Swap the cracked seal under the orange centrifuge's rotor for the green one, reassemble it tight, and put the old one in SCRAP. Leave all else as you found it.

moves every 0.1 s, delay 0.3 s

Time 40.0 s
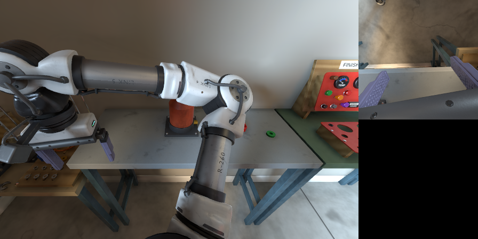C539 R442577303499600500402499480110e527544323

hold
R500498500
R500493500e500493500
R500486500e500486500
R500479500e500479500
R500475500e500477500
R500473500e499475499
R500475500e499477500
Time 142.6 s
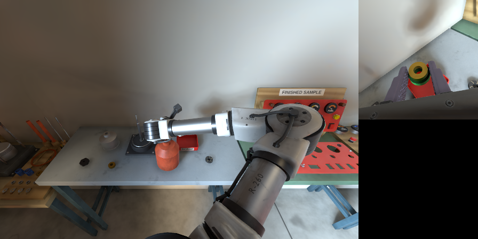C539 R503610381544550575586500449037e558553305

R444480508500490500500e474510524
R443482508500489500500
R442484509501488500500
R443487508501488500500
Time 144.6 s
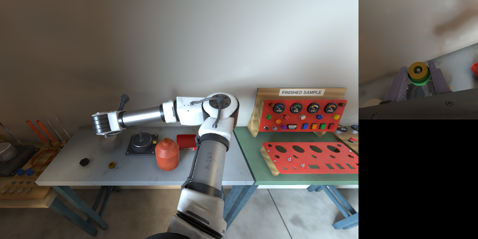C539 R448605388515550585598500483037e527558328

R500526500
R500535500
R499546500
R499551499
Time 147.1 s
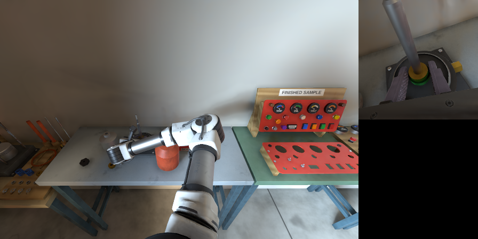C539 R448643389515549586599500483037e523579333

R501500501
hold
hold
R500500500
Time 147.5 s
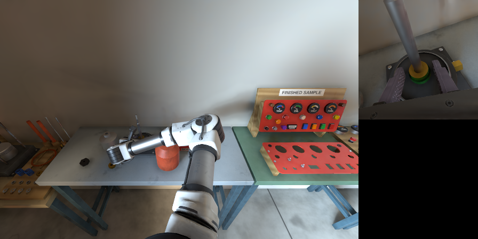C539 R448643388514550585599500484050e523579333

hold
R499498496
R498494490
R493489481500500500540
R486485471500501500540e485484503
R473486467500500500540e463470506
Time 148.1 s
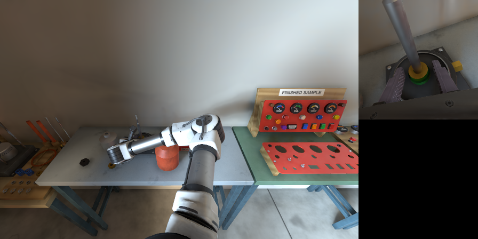C539 R448643388514550585599500484050e523579333

R459490469500500500540e446472507
R449496475500500500540e436479506
R444503481500501500540e436494504
R442505489500500500528e439504501
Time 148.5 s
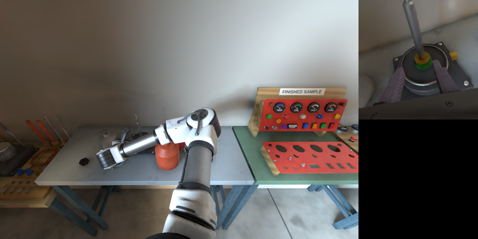C539 R442637378514550585599500483053e516572334

R441510494500500500500e442514498
R445514502e449520496
R451519510e455522494
R466519517
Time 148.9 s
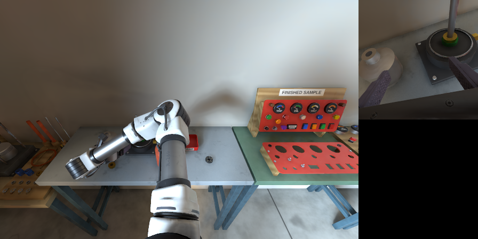C539 R421637370515550585599500483110e492569336

R482515518
R495509514
R500504507
hold
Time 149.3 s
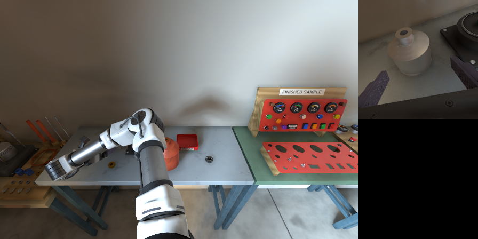C539 R401643373515550585598500483110e474576334

hold
R501502504
R501505509
R503509516
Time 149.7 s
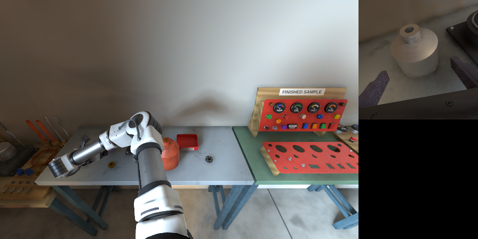C539 R400646377515550585599500483110e473578334

R503511520
R504513521
R504512521
R503510517
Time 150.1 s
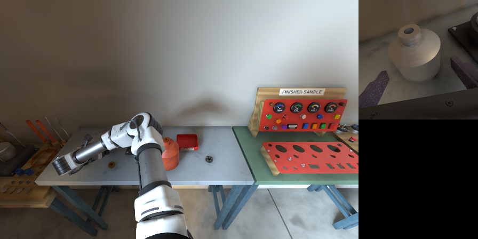C539 R401648381515550585599500483110e473579334

R502507512
R500504506
hold
hold
